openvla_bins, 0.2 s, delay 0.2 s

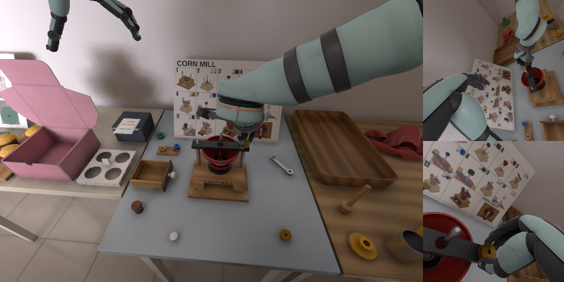R 89 2 474, 0 73 68, 53 -58 62, 20, tips 12 22 104, 20 55 105, 5 55 105. L -193 -165 308, 0 73 69, -87 34 -36, 81, tips 13 25 95, 18 -104 95, 3 -104 96. Base. Camera 500, 0 -73 -68

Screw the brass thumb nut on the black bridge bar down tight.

128 128 129 128 148 147 13 130 133 125 128 126 127 127 125 126 128 128 128 128 128 128 255 128 128 128 128 128 128 128 128 128 128 128 128
